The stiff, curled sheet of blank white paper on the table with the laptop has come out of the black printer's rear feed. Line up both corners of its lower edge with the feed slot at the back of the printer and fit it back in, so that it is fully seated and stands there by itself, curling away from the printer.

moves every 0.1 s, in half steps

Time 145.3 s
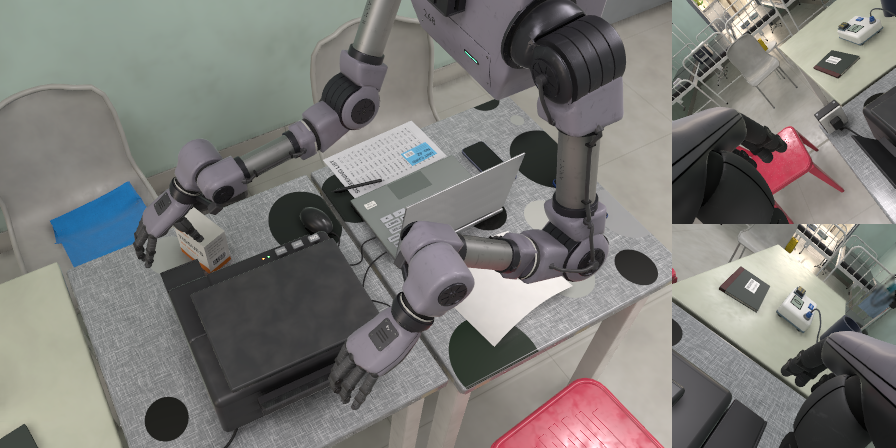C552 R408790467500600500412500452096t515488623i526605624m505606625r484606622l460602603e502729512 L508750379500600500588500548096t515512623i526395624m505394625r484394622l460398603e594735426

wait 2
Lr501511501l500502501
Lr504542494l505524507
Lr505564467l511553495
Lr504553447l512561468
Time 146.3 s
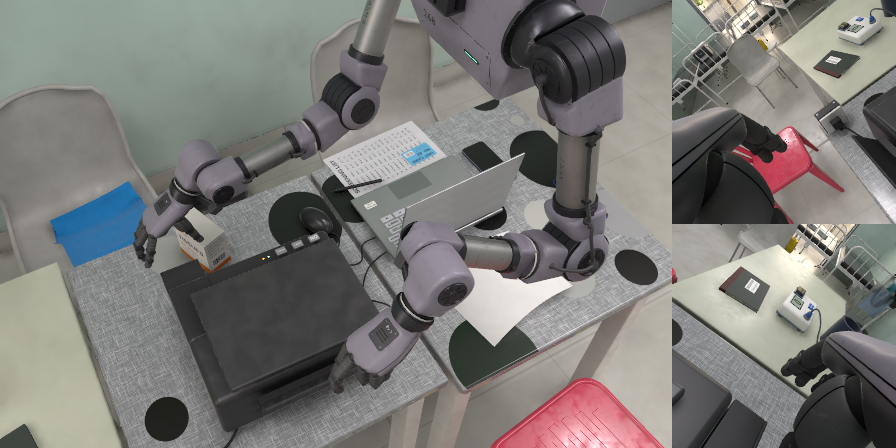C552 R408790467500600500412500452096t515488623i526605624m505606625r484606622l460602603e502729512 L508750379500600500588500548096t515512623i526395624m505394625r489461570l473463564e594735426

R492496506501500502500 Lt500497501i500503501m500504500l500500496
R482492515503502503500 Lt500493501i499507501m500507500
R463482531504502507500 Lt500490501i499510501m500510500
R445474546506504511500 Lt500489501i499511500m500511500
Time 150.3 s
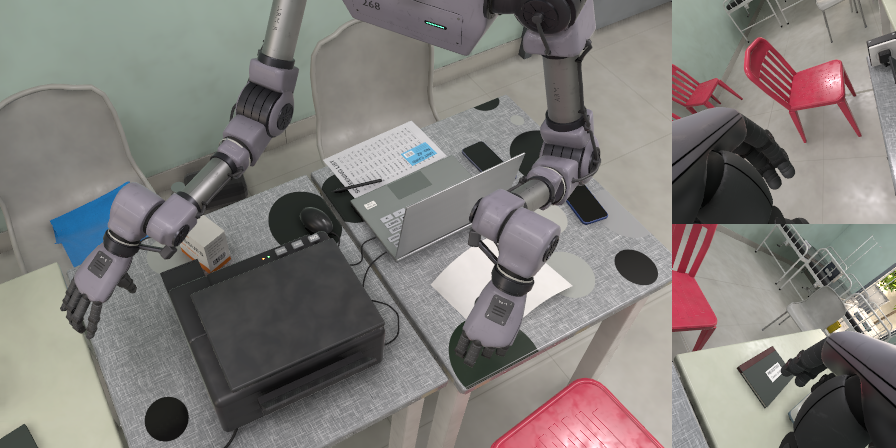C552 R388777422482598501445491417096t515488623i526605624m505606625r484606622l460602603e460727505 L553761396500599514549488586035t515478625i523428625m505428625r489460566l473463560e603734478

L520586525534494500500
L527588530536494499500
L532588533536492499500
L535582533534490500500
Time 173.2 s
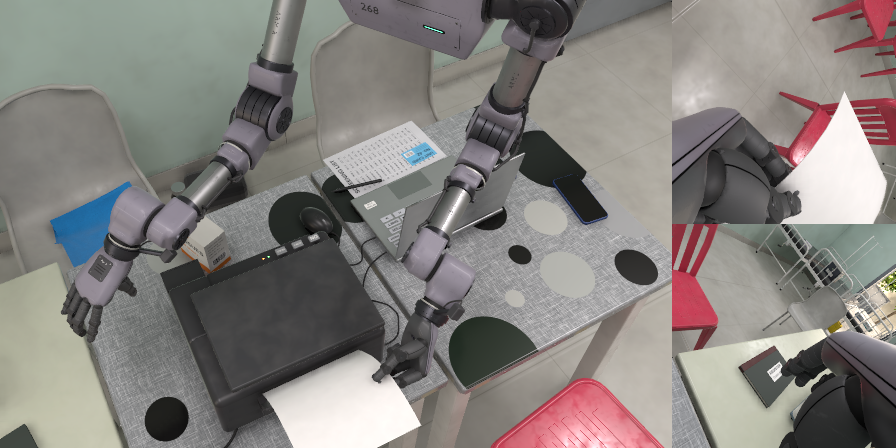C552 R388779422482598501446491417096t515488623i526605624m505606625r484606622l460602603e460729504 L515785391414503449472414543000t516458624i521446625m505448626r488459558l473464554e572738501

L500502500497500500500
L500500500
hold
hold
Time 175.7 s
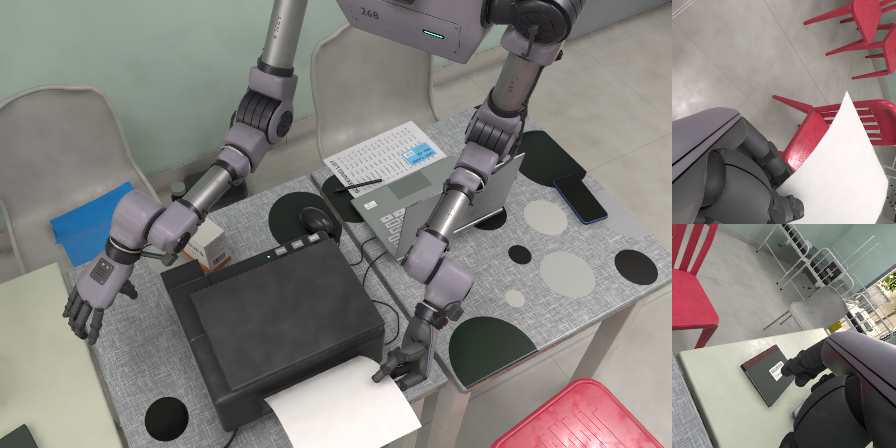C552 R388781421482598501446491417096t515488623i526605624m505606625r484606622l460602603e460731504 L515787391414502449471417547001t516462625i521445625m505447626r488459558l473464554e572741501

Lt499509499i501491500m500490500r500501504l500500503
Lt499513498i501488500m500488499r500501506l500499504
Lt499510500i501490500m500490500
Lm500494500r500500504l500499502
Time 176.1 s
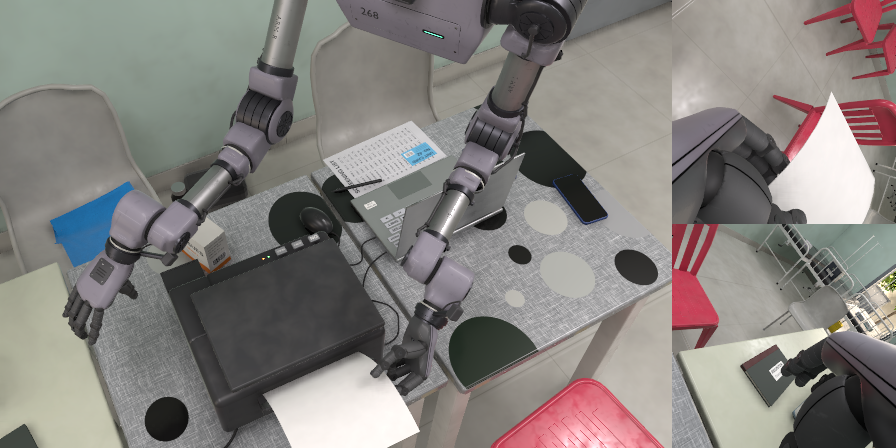C552 R388781421482598501446491417096t515488623i526605624m505606625r484606622l460602603e460731504 L515787391414502449471417547021t515471624i522435625m505436625r489460563l473463558e572741501

Lt500501501i500498500
Li500501500l500500501
hold
hold
L500502503506500501500
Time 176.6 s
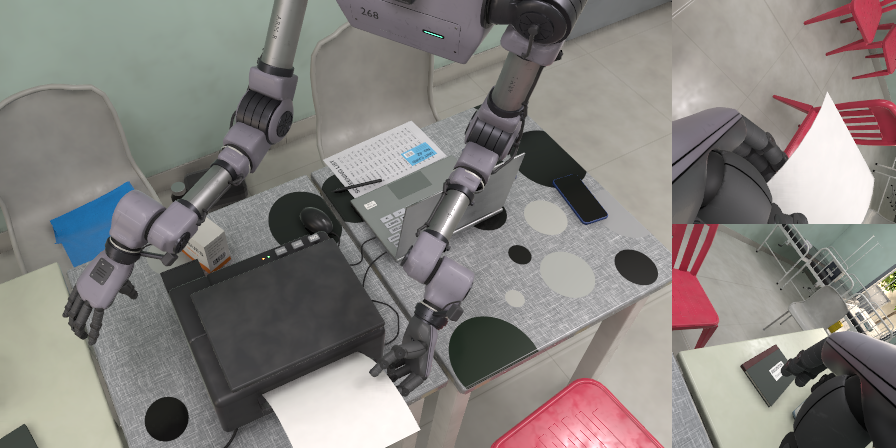C552 R388781421482598501446491417096t515488623i526605624m505606625r484606622l460602603e460731504 L515787391414502449471416547027t515474625i522432625m505432625r489460566l473463559e572741501

L498504504514498501500
L498506504518498500500
L498504504518500500500
L498504504517500502500
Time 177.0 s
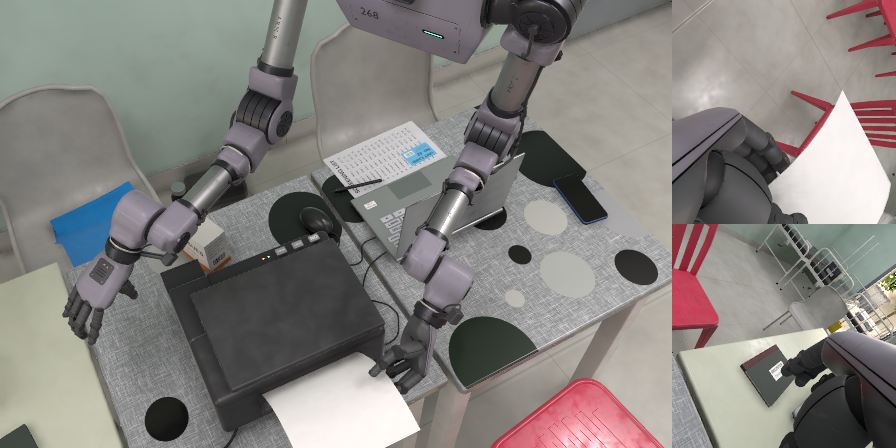C552 R388781421482598501446491417096t515488623i526605624m505606625r484606622l460602603e460731504 L514788392414508449471411535027t515474625i522432625m505432625r489460566l473463559e571741501

L497504503516500500500
L498504501510500500500
hold
hold
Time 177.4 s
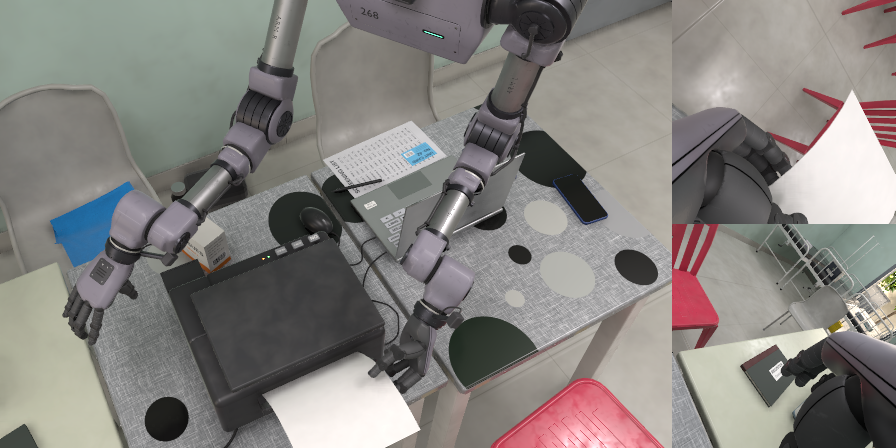C552 R388781421482598501446491417096t515488623i526605624m505606625r484606622l460602603e460731504 L514789392414511450471409530027t515474625i522432625m505432625r489460566l473463559e571741500

hold
Lt500497500i500501500m500502500
Lt500494500i500504500m500505500
Lm500505500
Lt500495500i500504500m500505500
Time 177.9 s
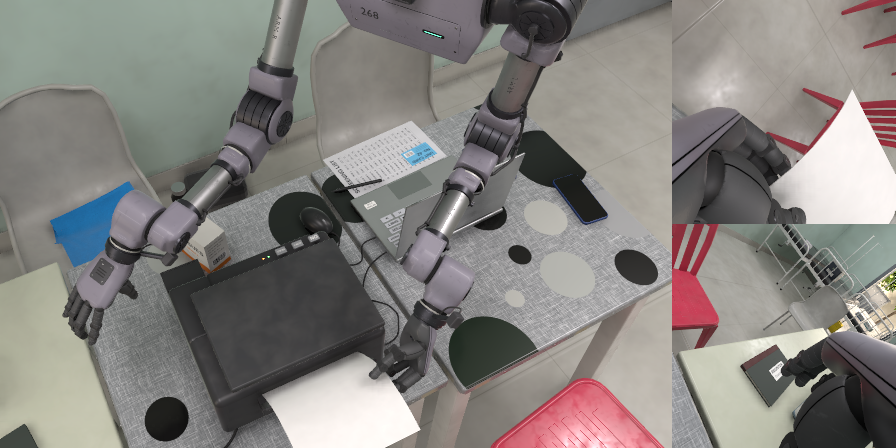C552 R388781421482598501446491417096t515488623i526605624m505606625r484606622l460602603e460731504 L514789392414511450471409530018t515469625i522435625m505437625r489460566l473463559e571741500

Lt500495500i500504500m500505500
Lt500495500i500504500m500505500
Lt500495500i500504500m500505500
Lt500495500i500504500m500506500
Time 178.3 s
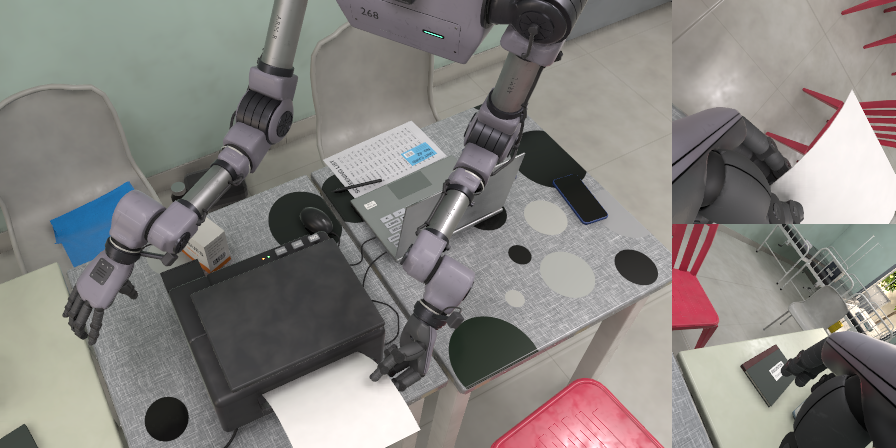C552 R388781421482598501446491417096t515488623i526605624m505606625r484606622l460602603e460731504 L514789392414511450471409530007t515463625i522440625m505442626r489460566l473463559e571741500

Lt500495500i500504500m500506500
Lt500495500i500504500m500506500
Lt500495499i500505500
L500496497t500499499i500505500m500501499
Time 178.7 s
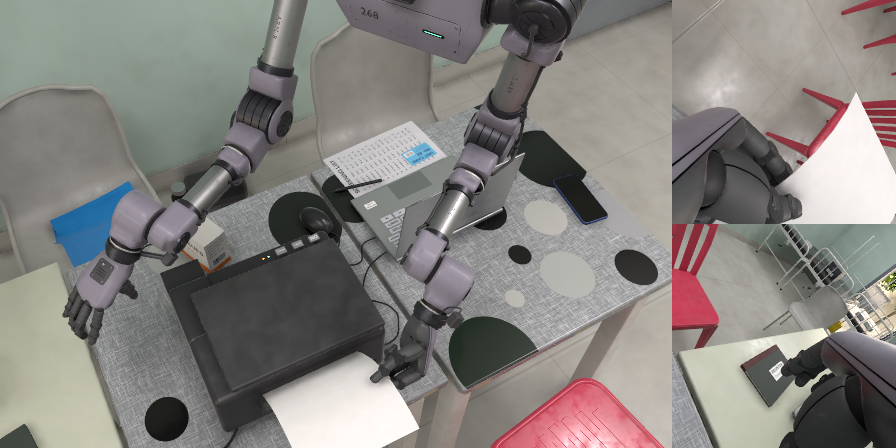C552 R388781421482598501446491417096t515488623i526605624m505606625r484606622l460602603e460731504 L514789392414511450471409530000t515460625i521444625m505446627r489460566l473463559e571741500

L502492496i500505500
L502486493t501493498i500501499m500505498
L502486493t502484495i500504498m500508497r500500498l500499498
L502488493t503477491i499507496m500511495r500500497l500500497
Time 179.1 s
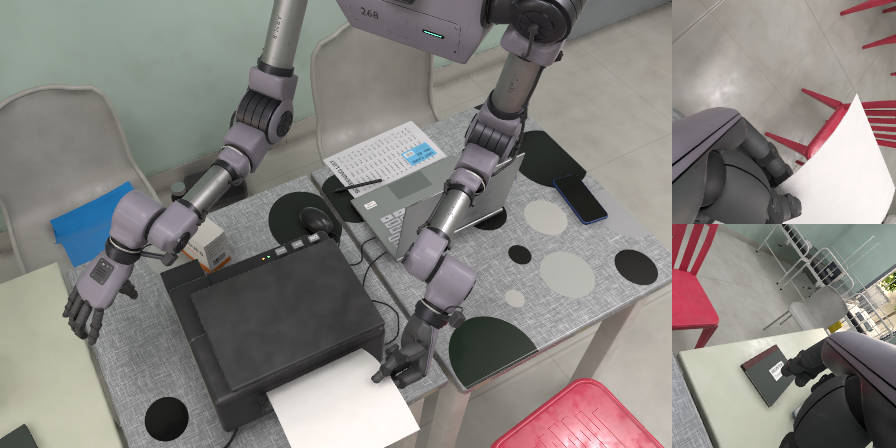C552 R388781421482598501446491417096t515488623i526605624m505606625r484606622l460602603e460731504 L515786391414511450471409530000t515459624i521446625m505447626r489460565l473462558e572741500

L503490495t503477491i499509496m500512494
Li499510496r500500497l500500498
Lt502479491r500500497l500500498
Ll500500498
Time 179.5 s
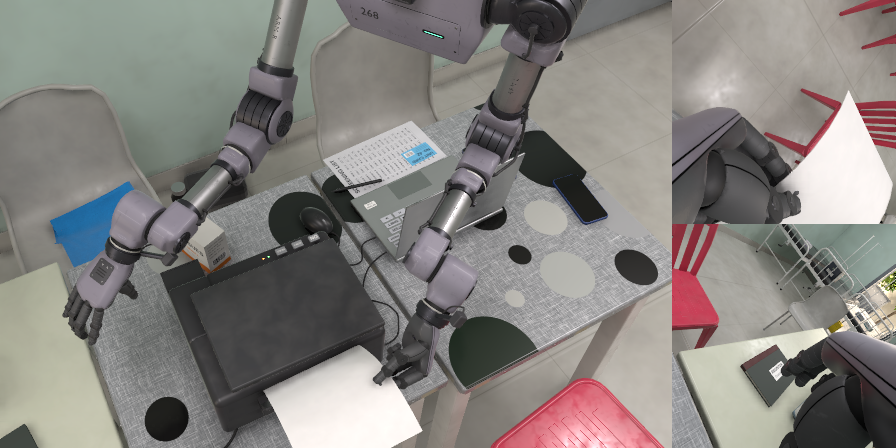C552 R388781421482598501446491417096t515488623i526605624m505606625r484606622l460602603e460731504 L515785390414511450471409530000t515458624i521446625m505448626r489460562l473462556e572741499

Lr500500497l500500498
Lt503480491l500501499
hold
hold
Ll500501500
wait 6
L500500500497500500500
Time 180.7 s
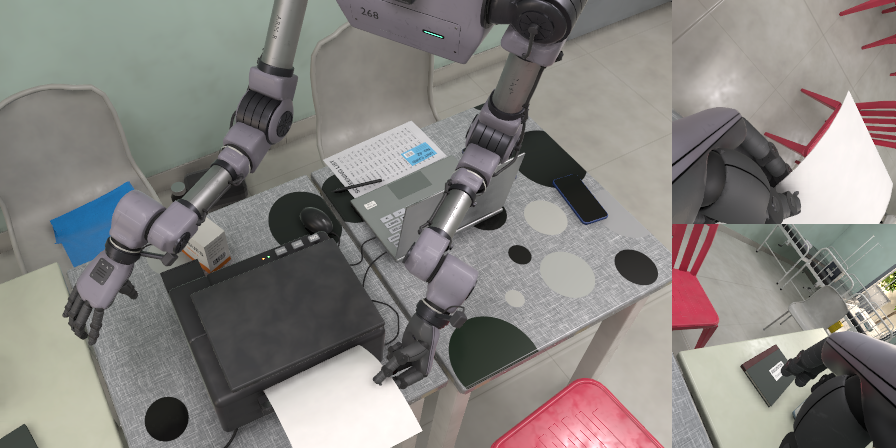C552 R388781421482598501446491417096t515488623i526605624m505606625r484606622l460602603e460731504 L515785390414511450471409530000t515458624i521446625m505448626r489460559l473464554e572741499

L498500501492500499500
L500500503489500499500
L498500504489500499500
L500500503490500500500
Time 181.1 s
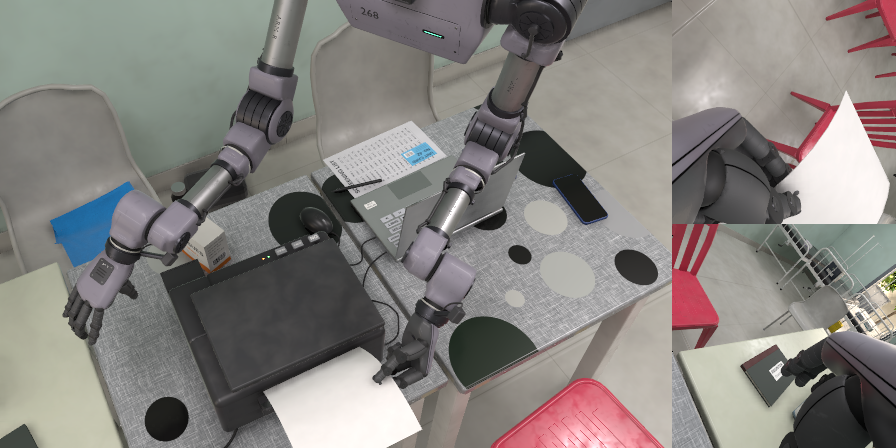C552 R388781421482598501446491417096t515488623i526605624m505606625r484606622l460602603e460731504 L515785391414508449470412536000t515458624i521446625m505448626r489460559l473464554e572741501

L500500503490500500500
L500500503489500499500
L500500503490500498500
hold
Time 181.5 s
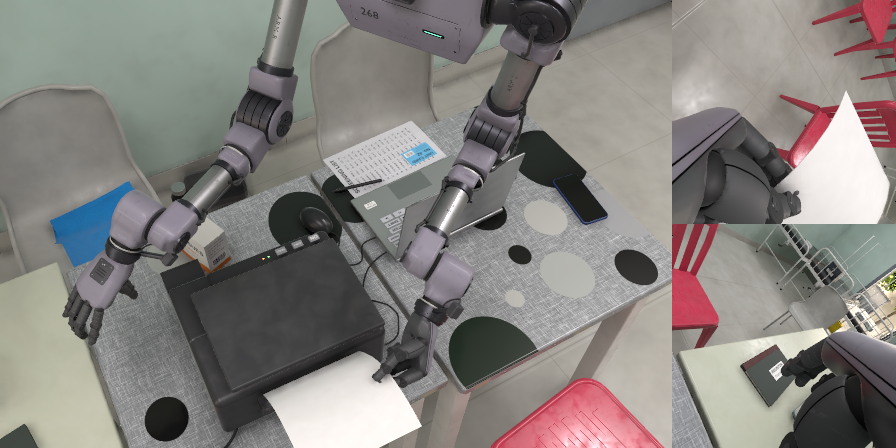C552 R388781422482598501446491417096t515488623i526605624m505606625r484606622l460602603e460731504 L515785391414505449470415543000t515458624i521446625m505448626r489460559l473464554e571740502

hold
L500500500
hold
L498500501498500501500
L498500501494500499500
L498500501493500498500
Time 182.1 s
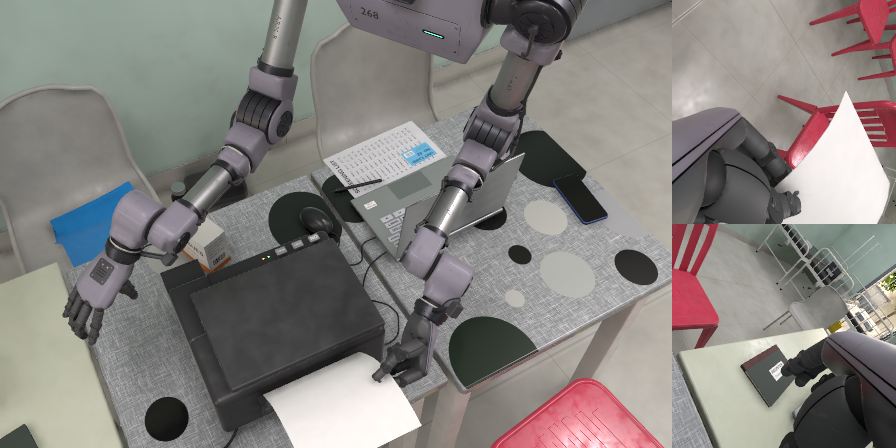C552 R388781421482598501446491417096t515488623i526605624m505606625r484606622l460602603e460731504 L515785391414504449470416544000t515458624i521446625m505448626r489460559l473464554e571740503

hold
L500500500
hold
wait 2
B500503498
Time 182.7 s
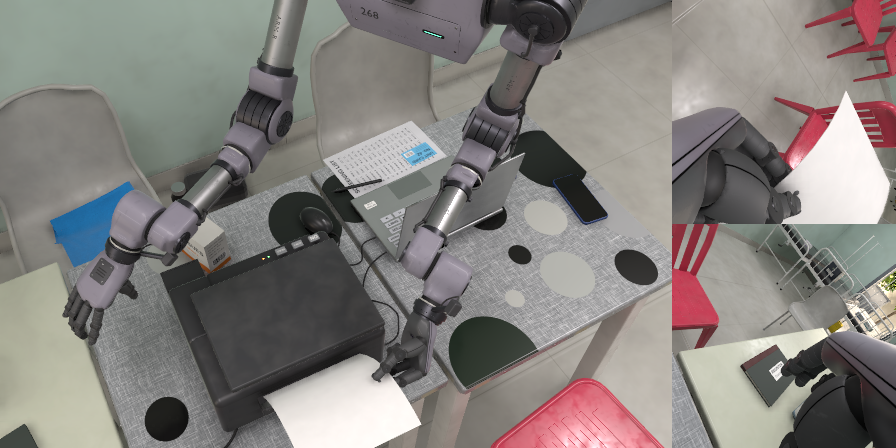C552 R388781421482598501446491417096t515488623i526605624m505606625r484606622l460602603e460731504 L514785392414503449469417546000t515458624i521446625m505448626r489460559l473464554e571740503

B500504497
B500502498
B501497503
B501495505
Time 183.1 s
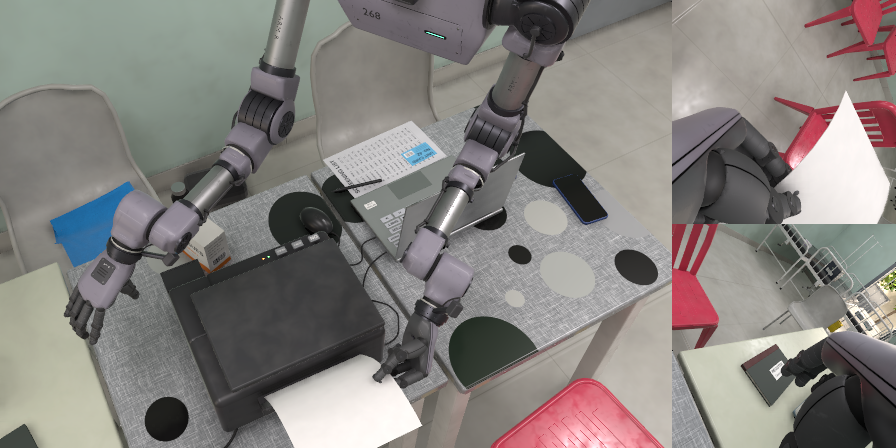C552 R388781421482598501445491417096t515488623i526605624m505606625r484606622l460602603e460731504 L515785391414504449469417546000t515458624i521446625m505448626r489460559l473464554e571740502

hold
hold
hold
hold
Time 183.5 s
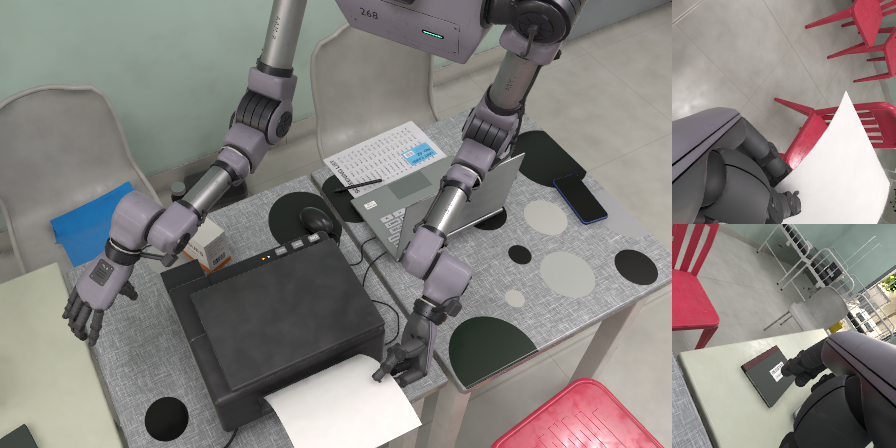C552 R388781421482598501446491416096t515488623i526605624m505606625r484606622l460602603e459731504 L515785391414503448469417546000t515458624i521446625m505448626r489460559l473464554e570740503

hold
R500504500 L500504500
R500510500e500510500 L500510500e500510500
R500514500e500516500 L500514500e500516500
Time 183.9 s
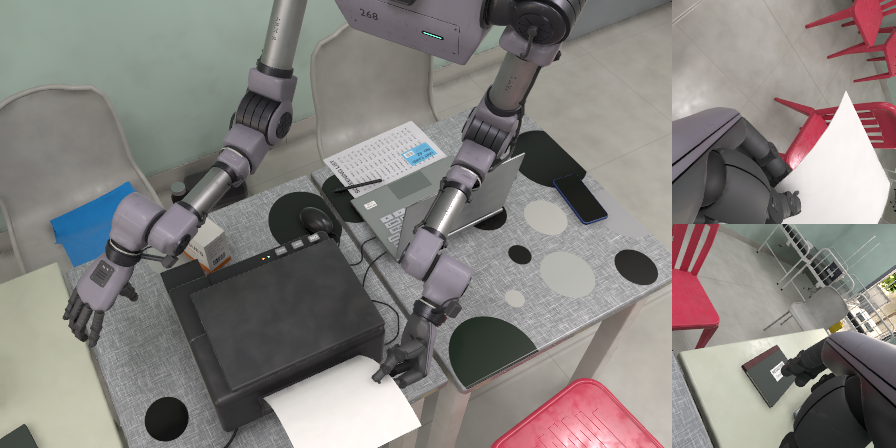C552 R388783421482598501446491416096t515488623i526605624m505606625r484606622l460602603e459732504 L515786391414503448469417546000t515458624i521446625m505448626r489460559l473464554e570741503

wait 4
Lt502483493i499507497m500508496
Lt501493498i500503499m500503499
Lt500501500i500499500m500499500
hold
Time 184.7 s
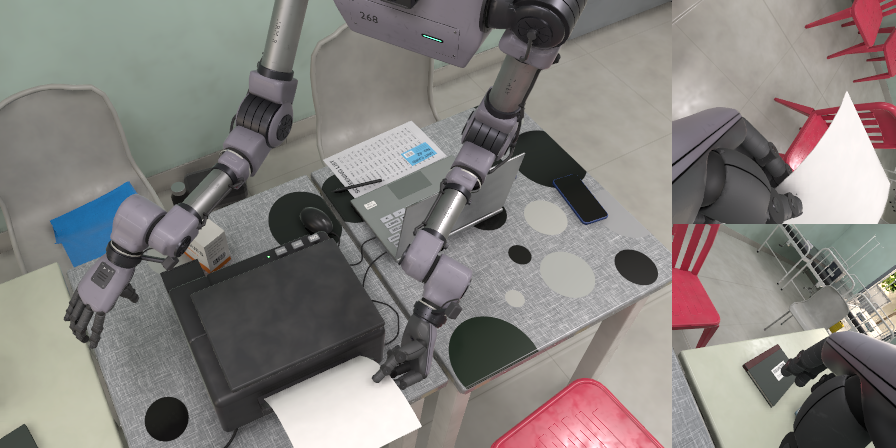C552 R388783421482598501446491416096t515488623i526605624m505606625r484606622l460602603e459733504 L515787391414503448469417546000t516460625i521446625m505448626r489460559l473464554e571742503

Li500499500
Lt499500500i500499500m500499500
Lt499502500i500497500m500497500
Lt499506499i501494500m500492500r500500502l500500501
Lt499510499i501490500m500489500r500500504l500499503
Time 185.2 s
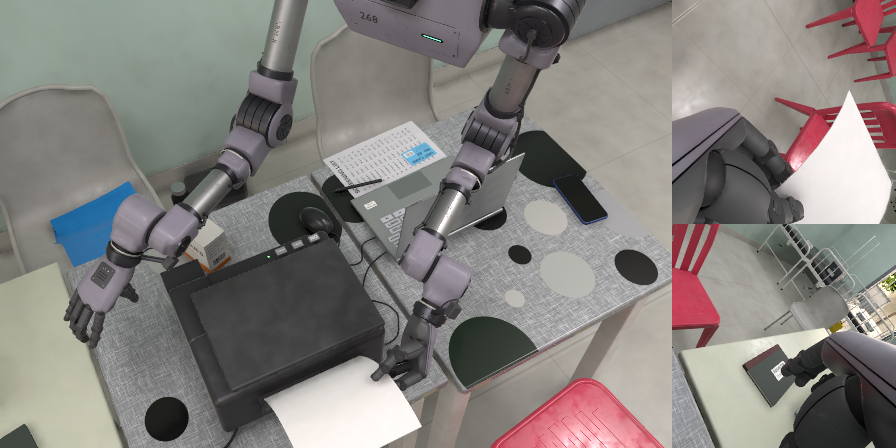C552 R388783421482598501446491416096t515488623i526605624m505606625r484606622l460602603e459733504 L515787391414503448469417546005t515464625i521443625m505445626r489460559l473464554e570742503

Lt500512499i501489500m500488499r500500505l500499504
Lt500508500r500500505l500499504
hold
Li500499500m500498500r500500502
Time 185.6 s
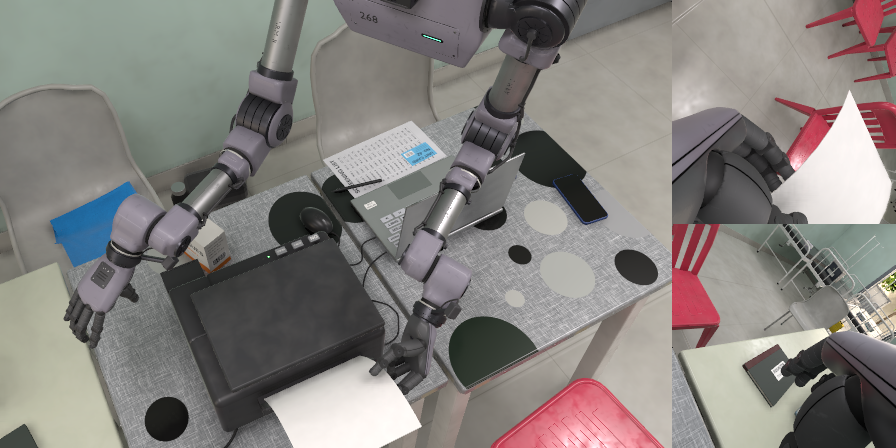C552 R388783421482598501446491416096t515488623i526605624m505606625r484606622l460602603e459733504 L515787391414503448469417546027t515474624i522432625m505433625r489460565l473463559e570742503

Lr500500501
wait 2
L508500504t500504500i500496500m500496500
L519500510t500507500i501493500m500493500
L535500518t500510500i501490500m500490500
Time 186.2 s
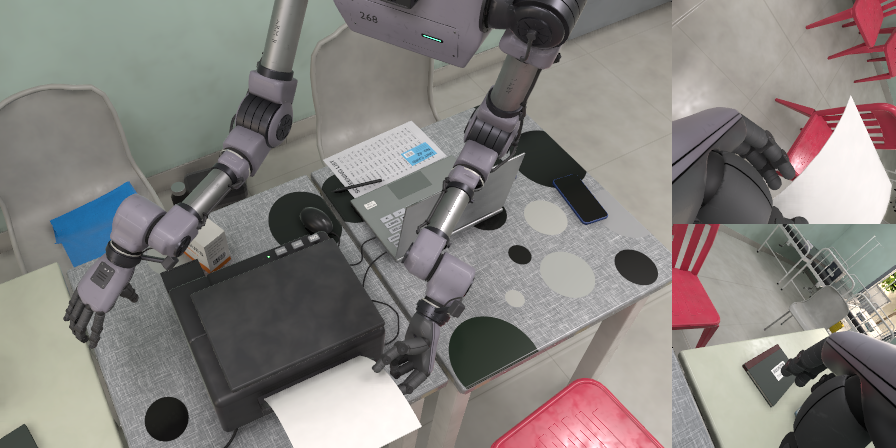C552 R388783421482598501446491416096t515488623i526605624m505606625r484606622l460602603e459733504 L517787393414503448469417546036t515479624i523427625m505428625r489460566l473463559e572742504

L548498523t500511500i501489500m500489500
L557492528t500512500i501489500m500489500
L564486533t500508500m500492500
L562474531
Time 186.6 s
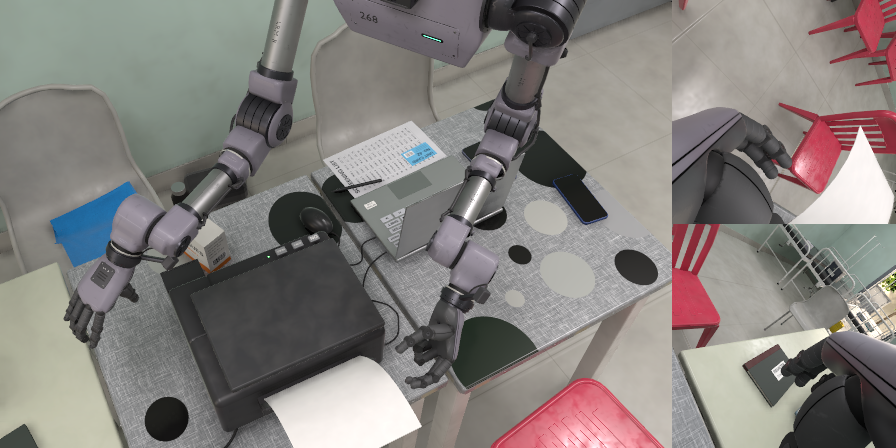C552 R388783421482598501446491416096t515488623i526605624m505606625r484606622l460602603e459733504 L529785399414504448469417546060t515491624i524415625m505415625r489460566l473463559e582741510

L557462528
L543452521
L531448516
L518454509
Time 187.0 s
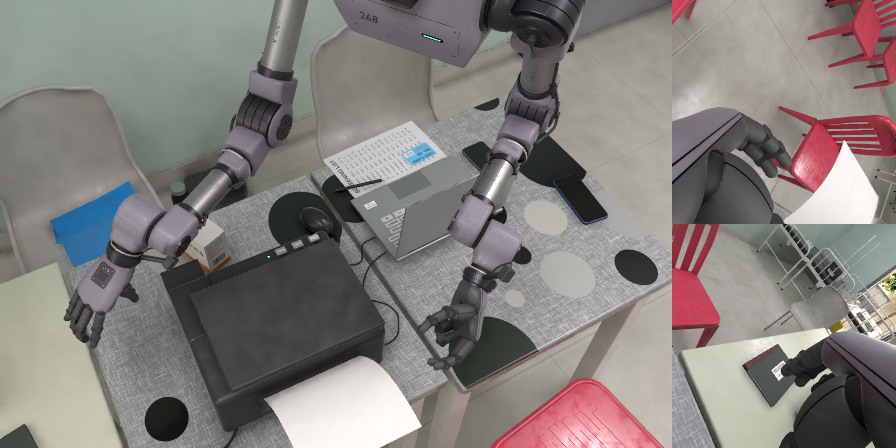C552 R388783421482598501446491416096t515488623i526605624m505606625r484606622l460602603e459733504 L537776403414504448469417546062t515492624i524415625m505415625r489460566l473463559e593737516

L508468504
L503482500
hold
hold
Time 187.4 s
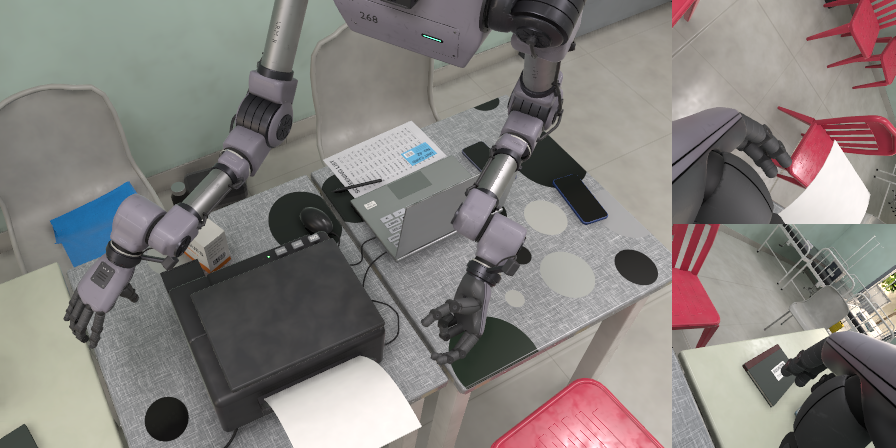C552 R388783421482598501446491416096t515488623i526605624m505606625r484606622l460602603e459733504 L538772403414504448469417546062t515492624i524415625m505415625r489460566l473463559e595736518

hold
hold
hold
hold
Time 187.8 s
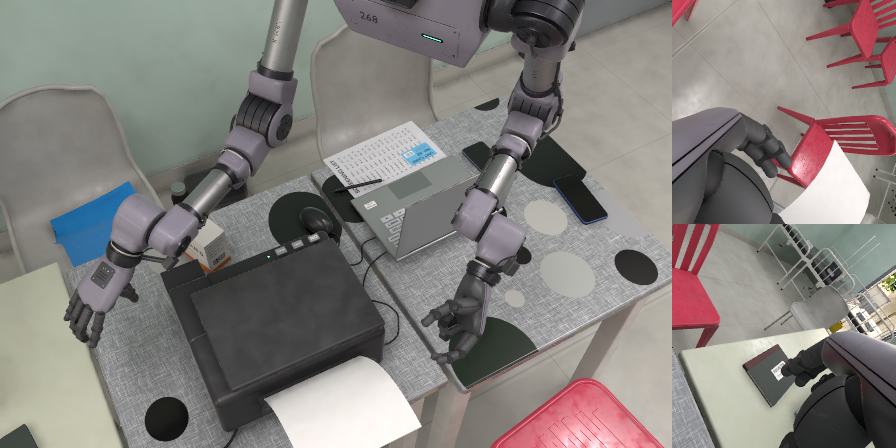C552 R388783421482598501446491416096t515488623i526605624m505606625r484606622l460602603e459733504 L538772403414503448469417546062t515492624i524415625m505415625r489460566l473463559e595736518

hold
hold
hold
hold
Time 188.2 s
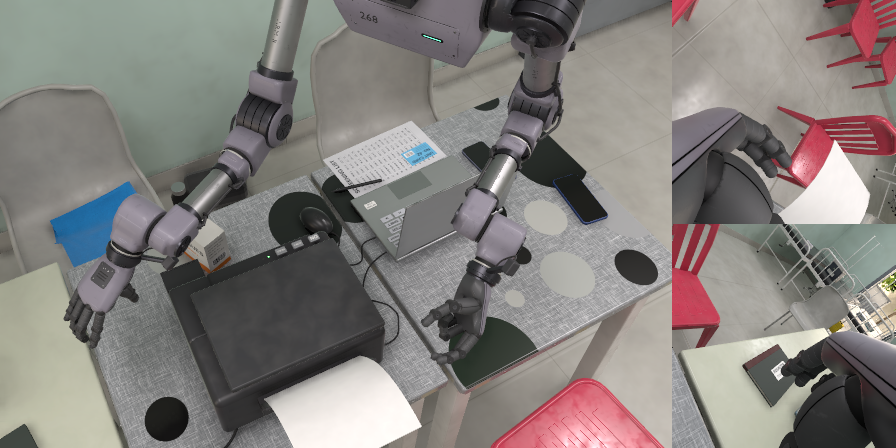C552 R388783421482598501446491416096t515488623i526605624m505606625r484606622l460602603e459733504 L538772403414503448469417546062t515492624i524415625m505415625r489460566l473463559e595736517

done
